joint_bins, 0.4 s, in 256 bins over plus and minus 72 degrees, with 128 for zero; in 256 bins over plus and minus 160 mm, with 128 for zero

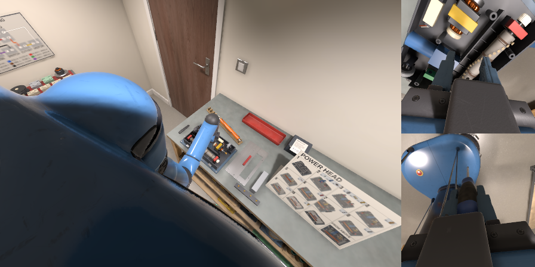R joints 4 -42 108 0 -66 1, 139 -220 798, 0 0 -100, -9 -100 0, 30. L joints 17 6 97 1 -101 -80, 462 326 932, 3 -1 -100, -89 -45 -2, 44. Torso joints 814. Base. Head 44 56. Camera 81 49 1728, 40 39 -83, 69 -72 0

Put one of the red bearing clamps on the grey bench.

128 128 128 128 128 128 0 114 119 140 127 124 112 119 128 128 128 128 128 128
